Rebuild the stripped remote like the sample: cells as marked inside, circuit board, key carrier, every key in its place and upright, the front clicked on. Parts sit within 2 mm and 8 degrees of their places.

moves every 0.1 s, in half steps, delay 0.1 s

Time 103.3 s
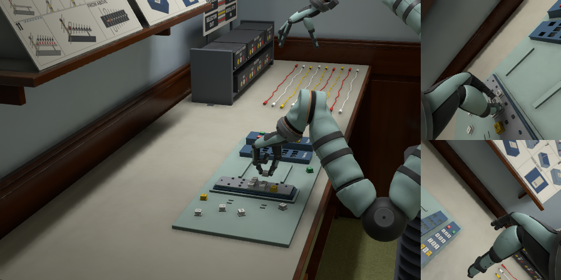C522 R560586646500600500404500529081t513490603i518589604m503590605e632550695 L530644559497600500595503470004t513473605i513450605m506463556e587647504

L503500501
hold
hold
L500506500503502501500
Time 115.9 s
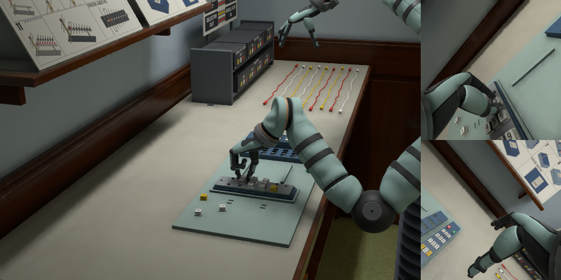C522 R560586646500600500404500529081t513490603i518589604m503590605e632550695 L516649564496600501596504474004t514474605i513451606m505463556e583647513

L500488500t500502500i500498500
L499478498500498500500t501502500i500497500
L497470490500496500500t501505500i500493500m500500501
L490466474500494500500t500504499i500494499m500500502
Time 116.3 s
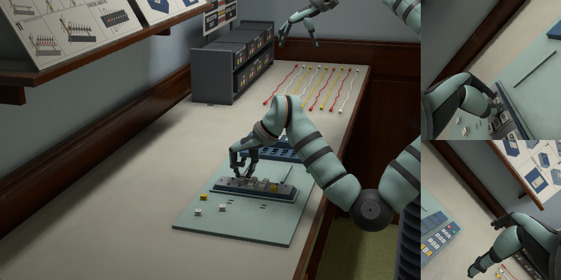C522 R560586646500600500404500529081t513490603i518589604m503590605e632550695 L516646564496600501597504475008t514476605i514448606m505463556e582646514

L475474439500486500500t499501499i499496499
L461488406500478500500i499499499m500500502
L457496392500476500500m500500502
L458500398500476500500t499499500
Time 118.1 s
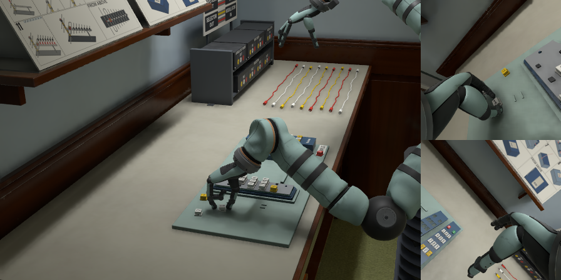C522 R560586646500600500404500529081t513490603i518589604m503590605e632550695 L503653535497600500600503498009t513476604i513445605m505464562e585644501

Lt500496500i500505500
Lt500496500i500505500
Lt500499499i500502499
Lt500495498i501505498m500500498
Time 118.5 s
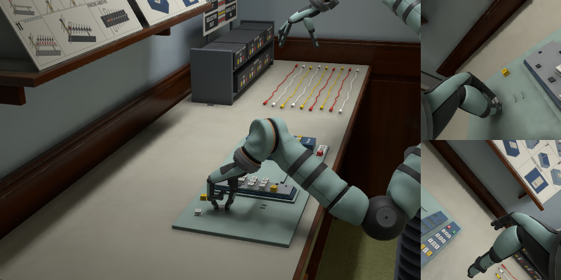C522 R560586646500600500404500529081t513490603i518589604m503590605e632550695 L503653535497600500600503498004t513473605i513449606m505464562e585644501

L502492499m500500497
L502472499t501494499i501506499
L505452506500502500500m500500497
L520448532500512500500m500500497
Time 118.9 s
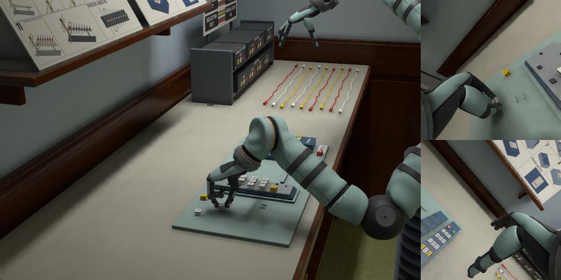C522 R560586646500600500404500529081t513490603i518589604m503590605e632550695 L503650535497600500600503497003t513472604i513450606m505464560e583643502

L535454563500526500500
L544472583500536500500
L545490589500538500500m500500498
L535508568500528500500
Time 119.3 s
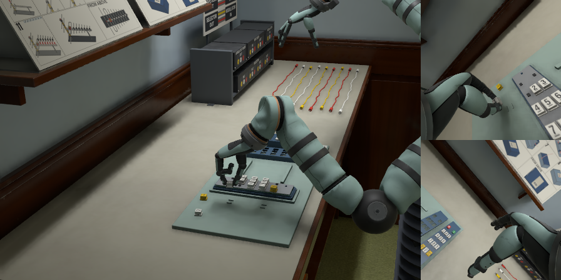C522 R560586646500600500404500529081t513490603i518589604m503590605e632550695 L509642546496600500598504481004t513473605i513450606m505463557e581642506

L521518539502518499500
L512512516
hold
L502498499
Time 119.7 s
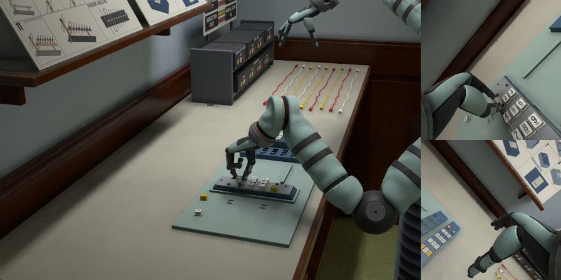C522 R560586646500600500404500529081t513490603i518589604m503590605e632550695 L514645556497600501594503466004t513473605i513450606m505463556e582644508

hold
L502498499
L502504499
L500512500
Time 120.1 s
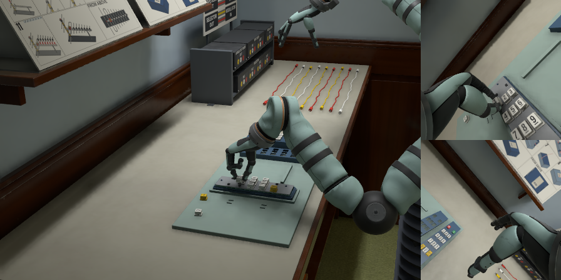C522 R560586646500600500404500529081t513490603i518589604m503590605e632550695 L514646556497600501594503466004t513473605i513450606m505463556e583645508

L501514502
L503512501
hold
hold
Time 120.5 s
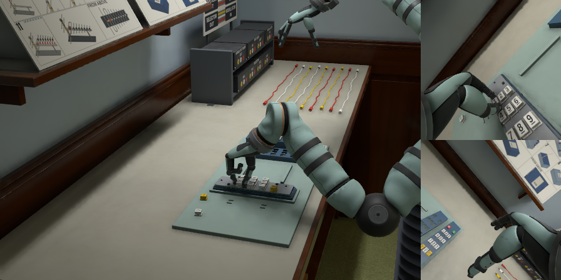C522 R560586646500600500404500529081t513490603i518589604m503590605e632550695 L514649557497600501594503466004t513473605i513450606m505463556e584646508

hold
L502498499
Lt500497499i500503499
Lt499500500i500500501
Lt500501500i500499500
Lt500502500i500498500
L502492499t500503500i500498499
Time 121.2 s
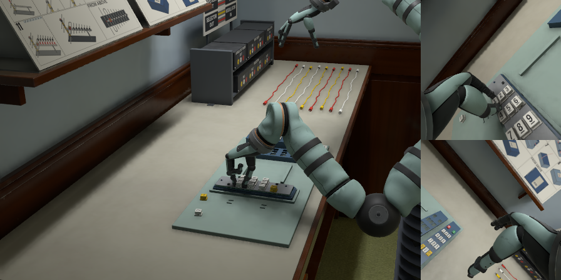C522 R560586646500600500404500529081t513490603i518589604m503590605e632550695 L514649556497600501594503466005t513473605i513449607m505463556e584646508

L500484500t500503500i499497500
L498474501500498500500t500504500i499495500m500500502
L497466499500494500500t500502500i500496500
L491468495500476500500i500498499
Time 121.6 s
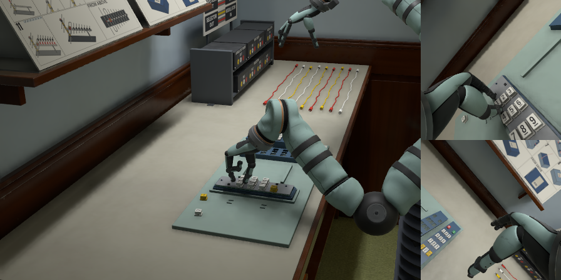C522 R560586646500600500404500529081t513490603i518589604m503590605e632550695 L513646557497600501594503467010t513477605i513446606m505463556e583645508

L483482493500452500500m500500502
L476492492500436500500
L471496490498430501500m500500502
L471498490498428501500t500499500m500500502
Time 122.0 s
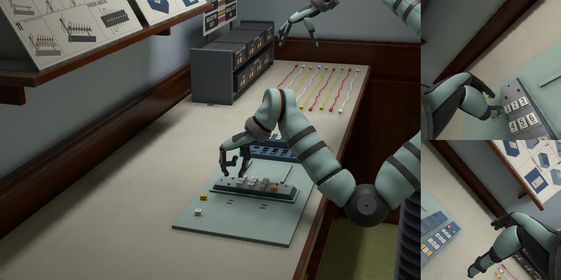C522 R560586646500600500404500529081t513490603i518589604m503590605e632550695 L508643555497600501600503505012t512478605i513444605m505464559e578643518

L472498489498426501500
L472496489498426501500m500500502
L472496489498426501500m500500502
L472496489498426501500
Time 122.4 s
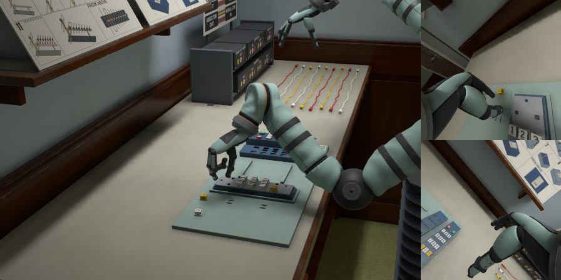C522 R560586646500600500404500529081t513490603i518589604m503590605e632550695 L502643552498600499586502551011t513477605i513444605m505464560e576640530

L470496488498426501500
L470496488498428501500
L472496489496430502500
L480504492496444502500
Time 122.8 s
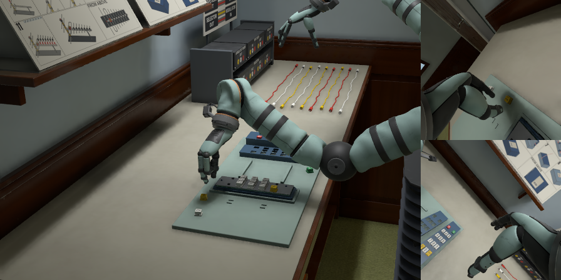C522 R560586646500600500404500529081t513490603i518589604m503590605e632550695 L494642549500600498539502592011t513477605i513444605m505464562e568624548

L491516495499468503500
L498524496499486503500
L501530497
L504532498e498504486
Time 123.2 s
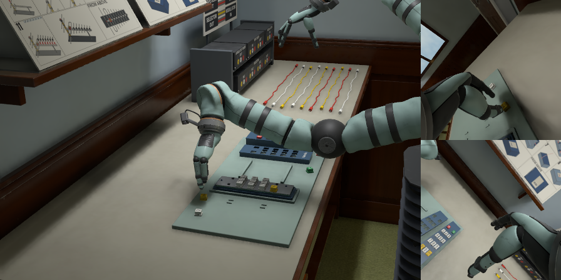C522 R560586646500600500404500529081t513490603i518589604m503590605e632550695 L492646549500600496518504598011t513477605i513444605m505464562e566619550

L504530498
L504520498
hold
hold
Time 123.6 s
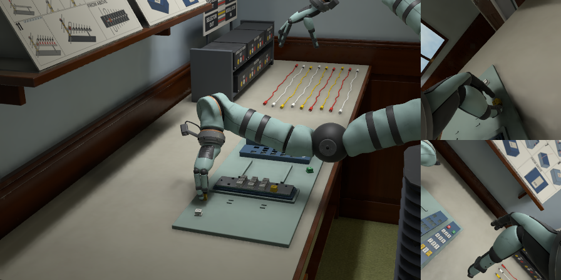C522 R560586646500600500404500529081t513490603i518589604m503590605e632549696 L492653549500600496518504598011t513477605i513444605m505464562e567621548

L504498498
L504498498
Lt500495500i500504500
hold
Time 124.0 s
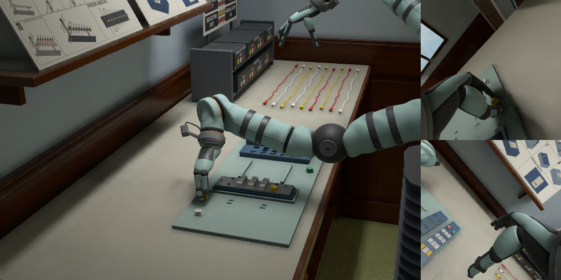C522 R560586646500600500404500529081t513490603i518589604m503590605e632549696 L492653549499600496518504598011t513477605i513444605m505464562e567621548

Lt500495500i500504500
Lt500495500i500504500
Lt500495500i501504500
Lt500499500i500502500
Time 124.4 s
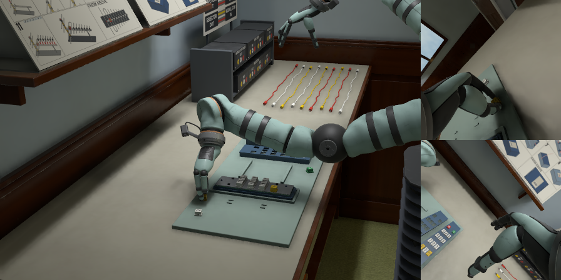C522 R560586646500600500404500529081t513490603i518589604m503590605e632549695 L492653549499600496518504598004t513472605i513448605m505464562e567621548

Lt501496498i501504498
Lt501495498i501505498m500500498
L504484498t501493498i501506498m500500497
L504462498t500493498
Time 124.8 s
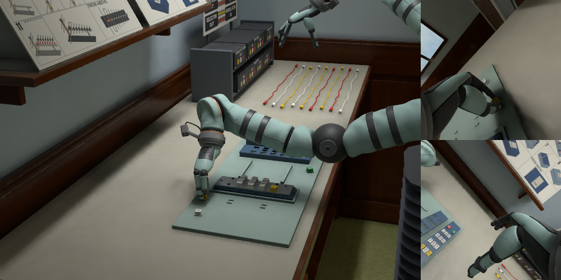C522 R560586646500600500404500529081t513490603i518589604m503590605e632549695 L492653549500600496518504598002t513471604i513449605m505464561e567621548

L510450502500512500500m500500497
L521448503500536500500m500500497
L530460503500556500500
L536482505500570500500
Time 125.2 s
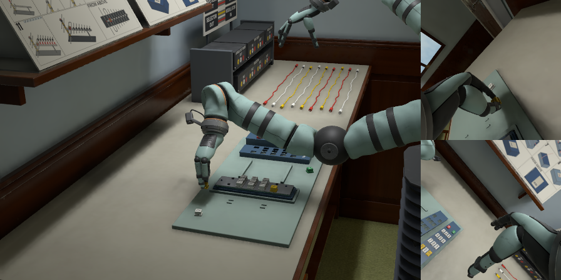C522 R560586646500600500404500529081t513490603i518589604m503590605e632549695 L494644549499600497530504595002t513470604i513449605m506463558e568625548

L540496505500578500500e530566432
L540498505499580498500e526552421
L541498507499580498500e523538418
L541498507501580497500e520528417
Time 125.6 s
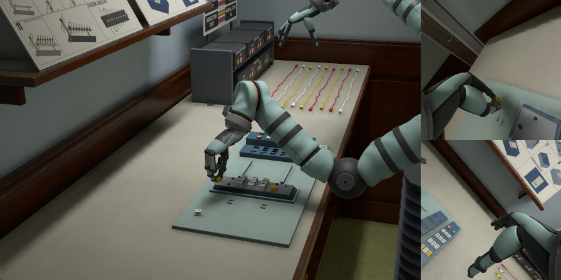C522 R560586646500600500404500529081t513490603i518589604m503590605e632549696 L501642550497600497577504564002t512470604i513449605m506463557e575639535

L539498508501580497500
L539498508501580497500
L540498505502582499500
L541498507502582499500
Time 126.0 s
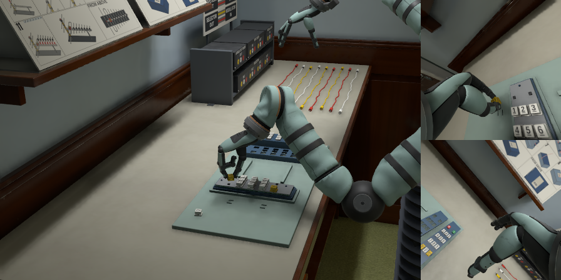C522 R560586646500600500404500529081t513490603i518589604m503590605e632550696 L510642552496600499599504510002t512470604i513449605m506463557e580644517

L539498508501580497500
L538498506501580497500
L538496506504580498500
L538496506504580498500e503494479
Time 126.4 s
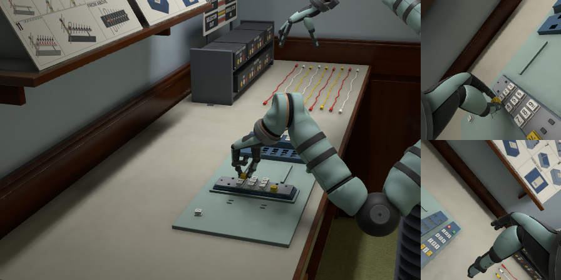C522 R560586646500600500404500529081t513490603i518589604m503590605e632550696 L519642554497600501583503444002t512470604i513449605m506463557e584644503

L541498507501582497500t502494499m500499499e497492488
L539498508499580498500e491486491
L539496508502580499500e485480492
L539496508502580499500e481476493
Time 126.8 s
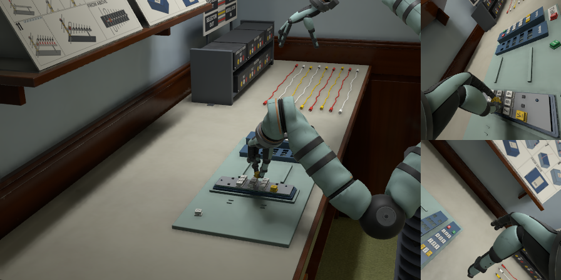C522 R560586646500600500404500529081t513490603i518589604m503590605e632550696 L527642555498600502536503407002t513470605i513449605m506463556e583641500

L538498506501580497500e477472498
L537498507501578497500e473470500
L530504508499562498500e479478501
L522514505499540498500e489492505
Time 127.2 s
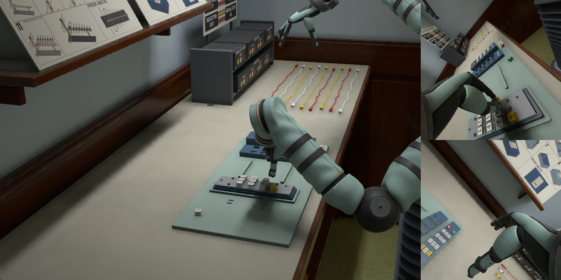C522 R560586646500600500404500529081t513490603i518589604m503590605e632550695 L535642557500600503479503402002t514470605i513449605m506462556e579636499

L512514501501522497500
hold
hold
hold
